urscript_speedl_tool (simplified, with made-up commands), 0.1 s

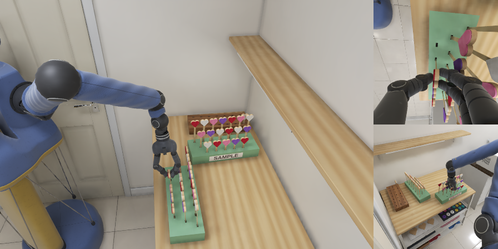R -84 944 854, 12 96 -26, 99 -9 12, 7, tips 0 -15 176, 15 14 178, -15 14 178. Base. Camera 1119, 0 61 79, 100 0 0

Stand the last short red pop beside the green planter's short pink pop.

speedl(in_tool([0.005, 0.000, 0.036, -0.47, 0.04, -0.05]), a=5)
rq_move(255)
set_thumb([0.000, 0.000, 0.000])
set_index([0.000, 0.000, 0.000])
set_middle([0.000, 0.000, 0.000])
set_base([0.000, 0.000, 0.00])
